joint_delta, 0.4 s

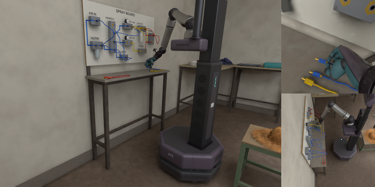R joints 25 67 6 91 -88 -30 68, 582 -45 806, -7 38 -92, 99 17 -1, 0, tips 17 35 106, 19 52 108, 7 45 63, -10 41 57, -22 41 51. Torso joints 761. Base. Camera -670 1207 996, 71 -66 -25, -67 -74 2

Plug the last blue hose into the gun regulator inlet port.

R439465525602792531299500t501505498i501495497m500500500r500502500l501499501 B500500500
